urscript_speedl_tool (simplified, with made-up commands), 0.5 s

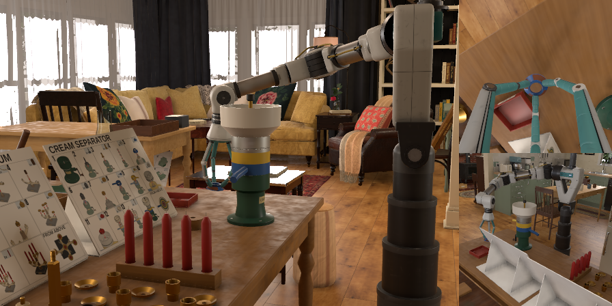R -50 396 1934, -9 100 2, 26 4 -97, 31, tips 0 -20 199, 20 12 199, -19 11 199. Base. Camera 457, 0 15 99, 100 1 0

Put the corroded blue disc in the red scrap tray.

speedl(in_tool([-0.202, -0.006, -0.005, 0.03, -0.05, 0.02]), a=5)
rq_move(231)
set_thumb([0.000, -0.002, 0.000])
set_index([0.000, 0.000, 0.000])
set_middle([0.001, 0.003, 0.001])
set_base([0.000, 0.000, 0.000])
